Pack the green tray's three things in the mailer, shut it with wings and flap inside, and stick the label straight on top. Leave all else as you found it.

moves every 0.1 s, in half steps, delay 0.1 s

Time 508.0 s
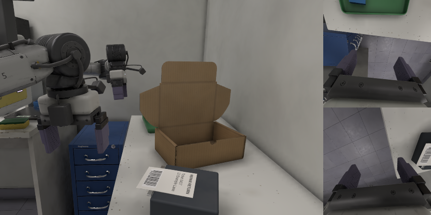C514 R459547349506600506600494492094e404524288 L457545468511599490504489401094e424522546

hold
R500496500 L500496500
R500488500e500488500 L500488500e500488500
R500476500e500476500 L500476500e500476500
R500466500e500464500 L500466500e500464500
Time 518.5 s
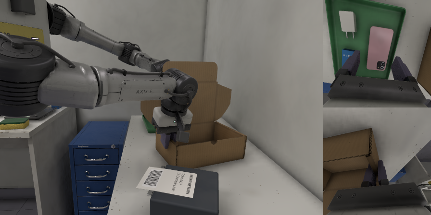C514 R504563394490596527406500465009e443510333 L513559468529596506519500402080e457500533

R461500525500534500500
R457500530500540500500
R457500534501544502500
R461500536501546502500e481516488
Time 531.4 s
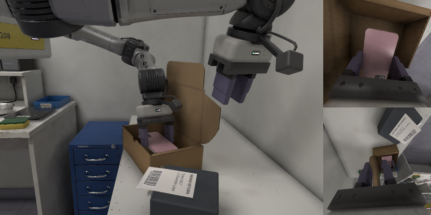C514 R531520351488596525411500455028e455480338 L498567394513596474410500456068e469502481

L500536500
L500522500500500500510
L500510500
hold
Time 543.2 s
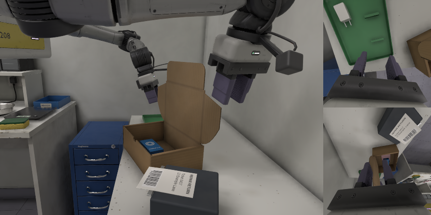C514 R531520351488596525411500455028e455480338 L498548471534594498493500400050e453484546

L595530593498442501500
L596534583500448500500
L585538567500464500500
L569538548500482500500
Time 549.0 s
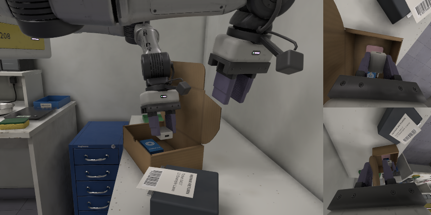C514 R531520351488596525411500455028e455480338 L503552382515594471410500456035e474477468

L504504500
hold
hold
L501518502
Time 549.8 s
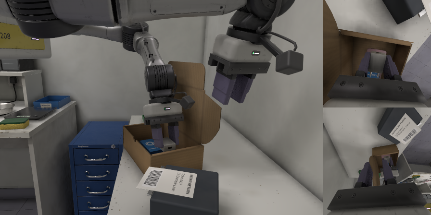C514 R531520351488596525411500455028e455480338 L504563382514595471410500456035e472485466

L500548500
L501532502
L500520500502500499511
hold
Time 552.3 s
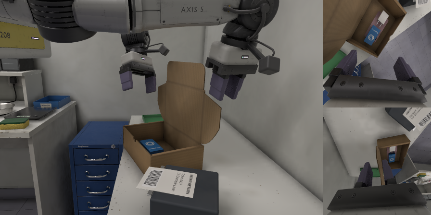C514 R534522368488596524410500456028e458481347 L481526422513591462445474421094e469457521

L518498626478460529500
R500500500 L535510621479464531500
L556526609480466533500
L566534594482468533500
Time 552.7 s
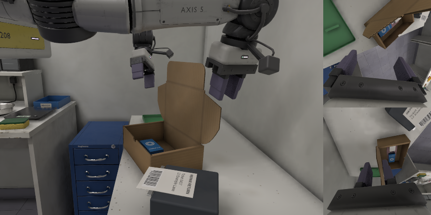C514 R534522368488596524410500456028e458481347 L486526448506587450476453415094e455464546

L566538570486474527500
L558536548491484517500e494530506
L539532524496492509500e504514495
L521524504e508508491
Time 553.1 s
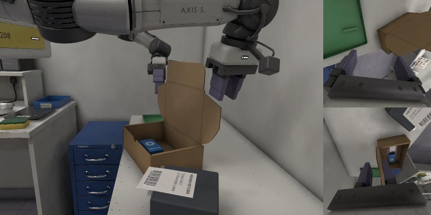C514 R534522368488596524410500456028e458481347 L499534461500582443498443418094e453470549

L508514498
hold
hold
hold
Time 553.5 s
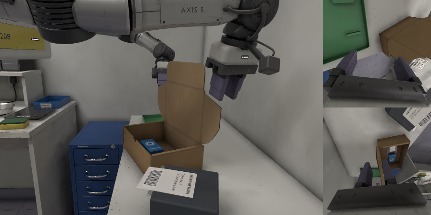C514 R534522368488596524410500456028e458481347 L501536461499582443499443418094e453471548

R497522506501500502500 L493508483
R495546512 L487516470
R492560514501498502500 L485520470
R492558514 L488514479
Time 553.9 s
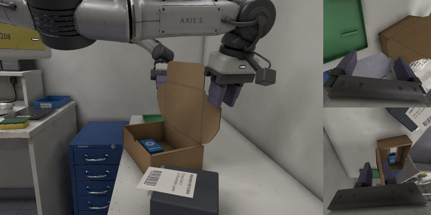C514 R533530370487596525411500455028e458485348 L499539457499582443499443418094e455472546

R494544513 L493508488
R496528509
R500512504
hold
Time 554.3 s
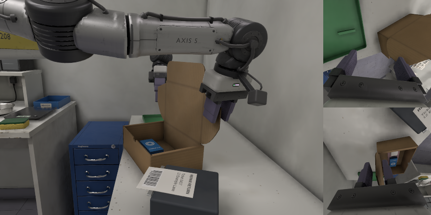C514 R532536372487596525411500455028e457489349 L498540455499582443499443418094e456473545

R500500500
R500500500500500500495
R499500498
hold
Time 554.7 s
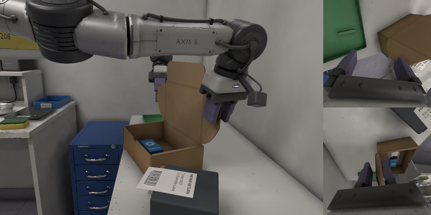C514 R532537372487596525411500455023e457489349 L498540455499582443499443418094e456473545

R500500500500500500495
hold
R500500500500500500495
hold
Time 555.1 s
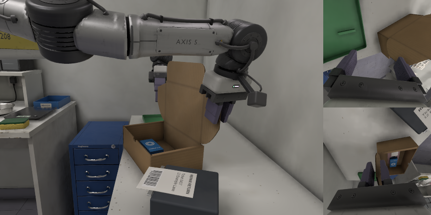C514 R532537372487596525411500455013e457489349 L498540455499582443499443418094e456473545

R500500500500500500496
hold
R500500500500500500497
hold
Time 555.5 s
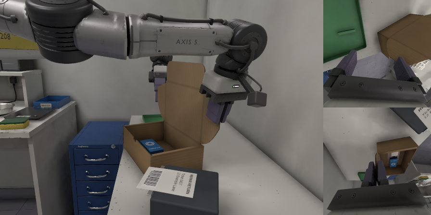C514 R532537372487596525411500455003e457489349 L498540455500582443499443418094e456473545

R500500500500500500497
hold
hold
R500500500500500500505
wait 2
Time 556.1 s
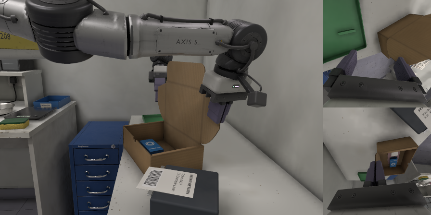C514 R532537372487596525411500455002e457489349 L498540455499582443499443418094e456473545

hold
hold
hold
R497500499500508500500e496498486 L493500495
R494500497500516500500 L486500492
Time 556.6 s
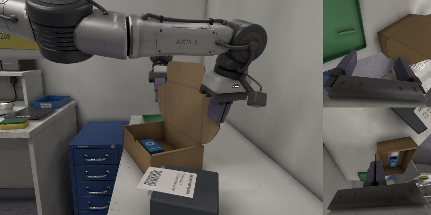C514 R532537372487596525410500457003e457489348 L498540455499582443499443418094e456472545

R488500495500528500500 L480500489
R485500495500540500500 L479500487
R478498494500552500500 L479500487
R476498495498562501500 L483500487
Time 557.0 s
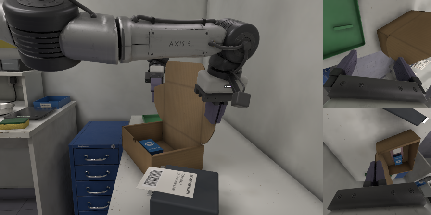C514 R529537371495596528402500482003e452494338 L493540453500582443499443418094e456472545

R473500497498568501500 L485500481
R472500504500574500500 L484500477
R470500508500576500500 L484500468
R469500514501576502500 L483500459498498501500e521492472
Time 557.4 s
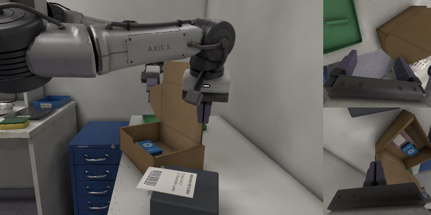C514 R523536371510596526406500534003e444501327 L490540449499582443499443418093e457472544

R472500519501572502500 L489500453
R476498523501568502500 L496500454500498500500
R482500524500562500500 L503500461
R485500522500558500500 L507500468
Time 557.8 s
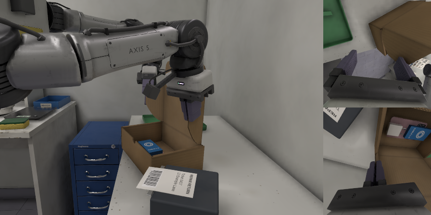C514 R518536374521596518435500576003e440505324 L488540440499582442499442418094e462471537

R488500519501546502500 L509500476
R490500515502534499500e498506501 L507500480
R491502508504520495500 L502502483
R489506502507510489500 L494506485
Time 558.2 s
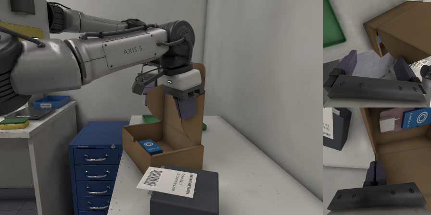C514 R516537377526596512457500590003e439507323 L489540436499582443499443418094e464471534

R484510496510502481500 L485510486
R480514493514500476500 L478514485
R478518490515500470500 L475518485
R478522490518500467500 L473524486e506506487
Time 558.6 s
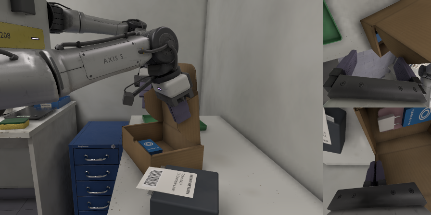C514 R512539375542588520459499591003e429513316 L485543433500582442499442418094e465472532

R478524490518498464500 L471526487e507508484
R481526490517498462500 L473528486e507512484
R482530492518500464500 L477532488e507514484
R484528493517500465500 L480530489e505518488
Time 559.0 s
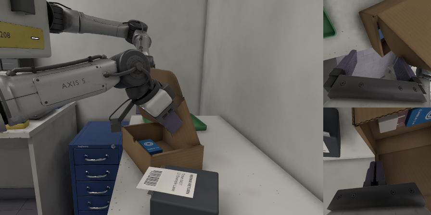C514 R508545373563571531458498591003e414521309 L479548430500582442499442418094e466474529

R488526495514500469500 L483528491
R491522496513500474500 L487524494
R495518499510500481500 L493518495
R497512499506500487500 L496512498
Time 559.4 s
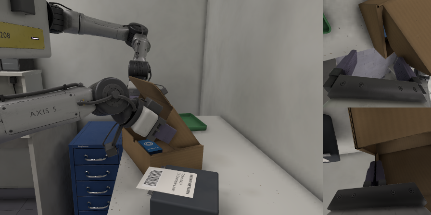C514 R506549372575554537458497591003e404527308 L476553429500582442499442418094e466478527

L499506498
hold
hold
L491494517
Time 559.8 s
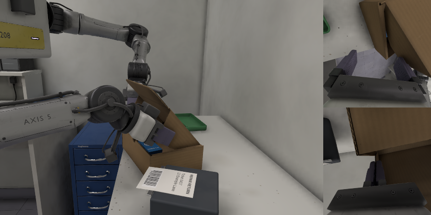C514 R506550372577552538458497591003e403528308 L476554428500582442499442418094e466479527

L488486535
L507474544
L539466540497500499500
L579462517493500500500
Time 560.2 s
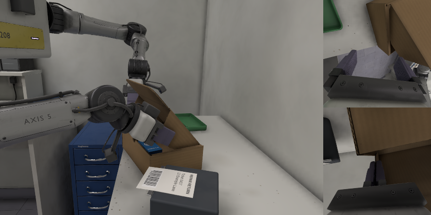C514 R506550372576552538458497591003e403527308 L478549436500581442499442419094e463475534

L610464490491500501500
L619474459493502500500
L615486438493506500500e532532428
L605498421495508499500e537538405
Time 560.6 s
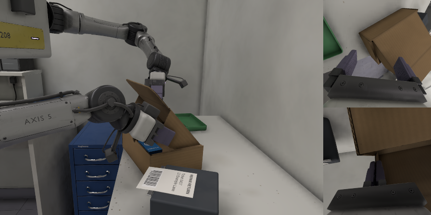C514 R506550372576552538458497590003e403528308 L502544430499578437498437422094e467478526

L596508410497508499500e536540387
L577520402503506501500e533536370
L558530400504504500500
L525538416
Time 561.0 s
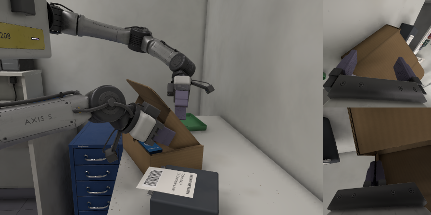C514 R506550372577552537458497591003e403528308 L518547410495578438494437422094e473485501

L497544439503502498500
L483538466
R498502501502500499515 L480526482
L487514494
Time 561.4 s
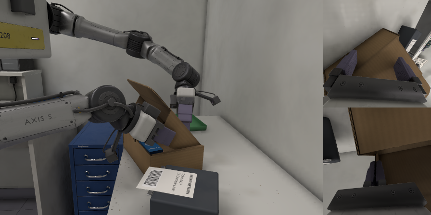C514 R506550372577552537458497591003e403528308 L517554401495579439493439421094e473490492

R498500501
hold
L495504499501500502500
hold
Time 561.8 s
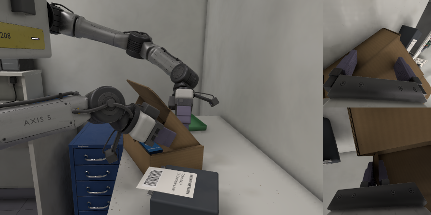C514 R506550372577552537458497591018e403528308 L516554401495578438494438422094e473491492

R496498498
R483488491
R464476482500500500540
R442462471501500502540
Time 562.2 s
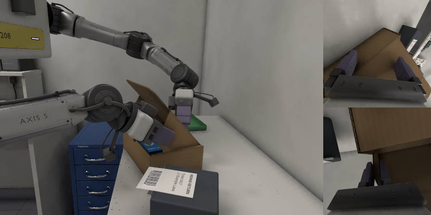C514 R502547371577551537458497591026e400527306 L516554401495578438494438422094e473491492

R426450471503500505540
R420428489511500524540
R421412516522502543540
R440400548527504554540 L499504498
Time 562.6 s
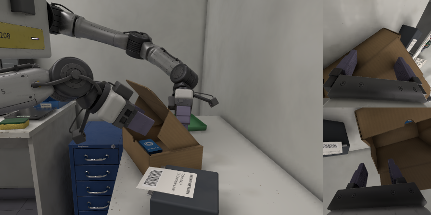C514 R487533368569560541460483590062e394517296 L516554401495578438494438422094e473491492

R458402575525506559500e587472519
R476406595524504562500e618482547
R489414601522502561500e630484568
R497430599515502554500
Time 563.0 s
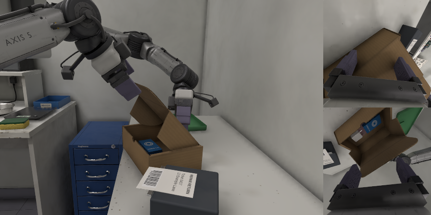C514 R481514386541575551478454586093e415513304 L516554401495578438494438422094e473491492

R503446586511502542500
R506466561505500525500
R507482540502498511500
R504494519
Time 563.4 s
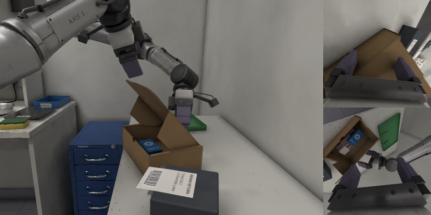C514 R482506399526580554488447584093e431510316 L516554401495579438494438422094e473491492

hold
hold
R496510500502504496500
R497520502502506496500
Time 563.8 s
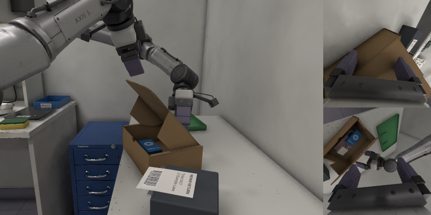C514 R482506400527579555488446584093e431511316 L516554401495579438494438422094e473491492

R499524503
R501522502501502497500
R496518498502500496500
R488516495505500493500
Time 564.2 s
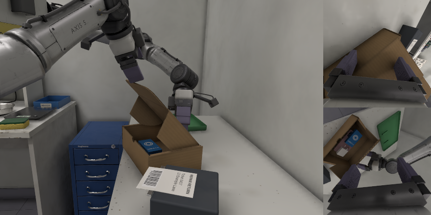C514 R482511400529578555489446583093e428514315 L516554401495579438494438422094e473491492

R484518493506500490500
R484522493506500490500
R487524494506500490500
R488526495506500487500
